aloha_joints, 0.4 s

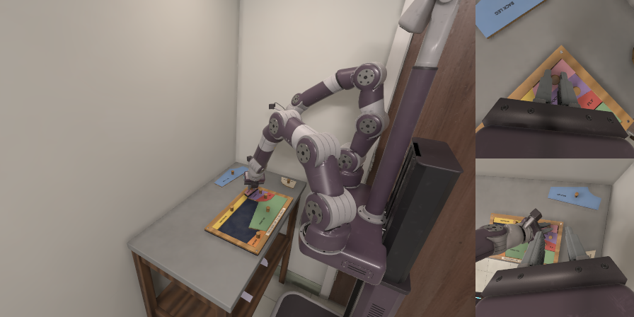R joints 11 -16 21 121 33 29 125, 415 -200 288, 51 17 -84, 31 -95 -1, 40. L joints -35 31 37 84 109 11 55, 458 -136 46, 31 -43 -85, -81 -59 0, 16. Torso joints 725. Base. Camera 24 760 691, 45 -78 -44, -86 -51 3
[-0.608, 0.549, 0.649, 1.466, 1.901, 0.186, 0.954, 0.17, 0.200, -0.288, 0.374, 2.105, 0.582, 0.512, 2.182, 0.43, 0.725, 0.000, 0.000, 0.000]

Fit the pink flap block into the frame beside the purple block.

[-0.608, 0.541, 0.683, 1.438, 1.918, 0.190, 0.927, 0.00, 0.200, -0.288, 0.374, 2.105, 0.583, 0.513, 2.182, 0.43, 0.725, 0.000, 0.000, 0.000]
